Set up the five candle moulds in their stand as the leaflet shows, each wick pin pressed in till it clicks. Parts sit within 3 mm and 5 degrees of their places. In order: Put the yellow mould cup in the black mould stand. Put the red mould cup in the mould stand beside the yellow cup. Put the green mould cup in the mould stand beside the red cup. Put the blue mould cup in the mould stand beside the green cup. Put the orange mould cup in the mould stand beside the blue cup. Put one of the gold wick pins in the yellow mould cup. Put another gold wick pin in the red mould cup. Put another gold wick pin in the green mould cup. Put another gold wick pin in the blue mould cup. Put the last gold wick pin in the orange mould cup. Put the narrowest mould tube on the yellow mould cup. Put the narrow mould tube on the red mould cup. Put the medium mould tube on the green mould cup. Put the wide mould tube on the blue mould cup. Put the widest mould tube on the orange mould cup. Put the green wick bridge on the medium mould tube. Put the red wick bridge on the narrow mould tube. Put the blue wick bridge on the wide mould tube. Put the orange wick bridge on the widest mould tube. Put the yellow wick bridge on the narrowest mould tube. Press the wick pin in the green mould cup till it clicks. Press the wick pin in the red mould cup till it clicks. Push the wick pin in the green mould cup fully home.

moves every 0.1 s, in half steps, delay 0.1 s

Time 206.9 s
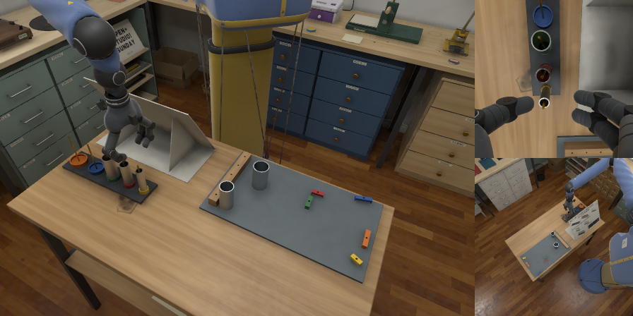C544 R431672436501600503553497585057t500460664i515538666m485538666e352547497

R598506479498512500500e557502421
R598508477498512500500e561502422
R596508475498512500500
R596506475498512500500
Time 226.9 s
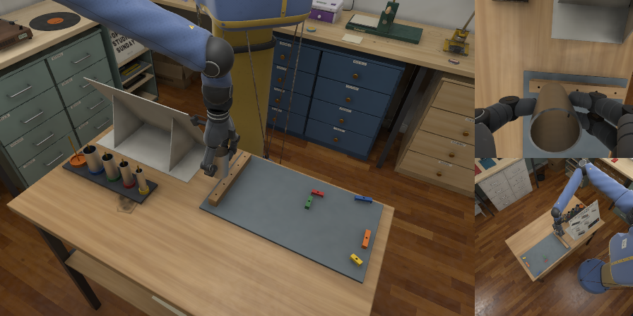C544 R491678431501600500545500589042t500466659i515529660m485531660e397549450

R402468478e421482558
R402468482e427480561
R401468484e433486561
R400470490
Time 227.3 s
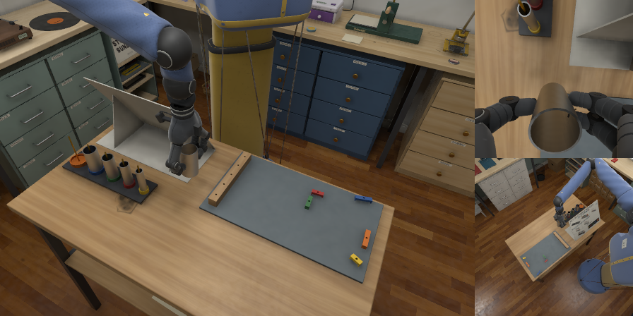C544 R469672426501600500545500589042t500466659i515529660m485531660e379545464

R400470496
R398472506
R399474512
R401476518
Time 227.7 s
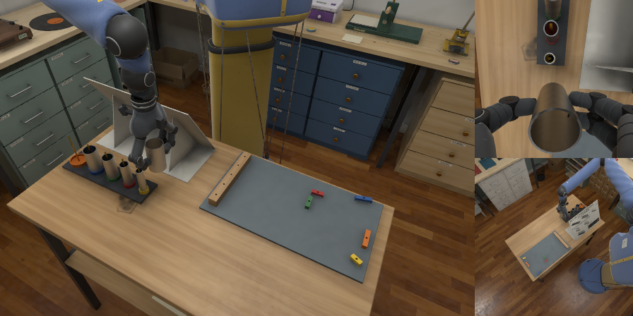C544 R446666425501600500545500589042t500466659i515529660m485531660e363544481

R400478524
R403480533
R406482539
R407484546
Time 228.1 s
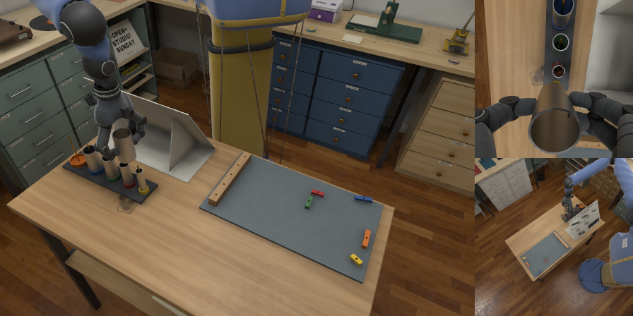C544 R423662431501600500545500589042t500466659i515529660m485531660e350545500

R408484550
R410486554
R409488556e468522601
R409488556e472530601
